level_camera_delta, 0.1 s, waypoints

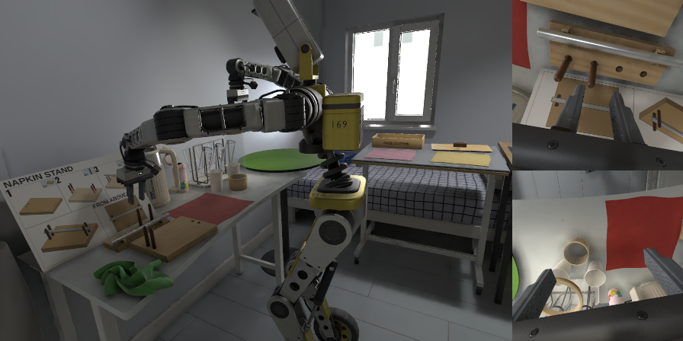R -78 133 1279, 0 100 0, -38 0 -92, 110. L -443 354 978, -19 97 13, -55 0 -83, 32. Base. Camera 1240, -2 28 96, 100 7 0

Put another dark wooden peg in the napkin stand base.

R500500500 L492500512501499502499 B500500500
